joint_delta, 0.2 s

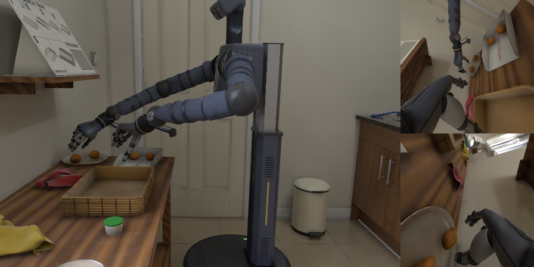R joints 69 14 -93 55 54 -13 -20, 740 -2 77, 64 -5 -77, 29 94 17, 70, tips 15 4 124, 24 89 125, 7 89 125, -10 40 66, -22 39 59. L joints 13 74 -37 118 58 -19 -29, 500 277 130, 57 4 -82, -42 88 -25, 96, tips 15 12 123, 24 -105 124, 6 -106 126, -10 -40 67, -21 -39 60. Torso joints 701. Base. Camera 279 1444 430, -6 -98 -20, -100 6 1

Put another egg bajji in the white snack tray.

R508453399405631583443494t500505500i500496500m500496500r500500500l500500499 L499501501501499500501500t500500500i500500500m500500500r500500500l499500501
